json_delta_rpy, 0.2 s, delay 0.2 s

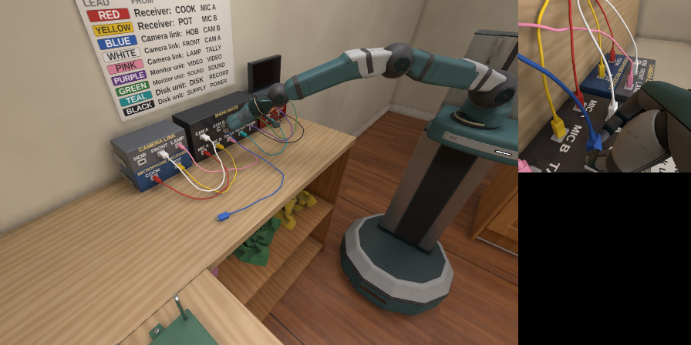R 602 -666 108, -5 -78 -63, 100 -5 -1, 5, tips 15 32 124, 15 61 125, 6 44 64. Base. Camera 1120 -33 540, -58 -53 -62, -67 74 0

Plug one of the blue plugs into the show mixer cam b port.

{"arm": {"position": {"x": 2.7, "y": -4.5, "z": -4.7}, "rotation": {"roll": -2.1, "pitch": 0.4, "yaw": 1.0}, "grip": 0.00}}
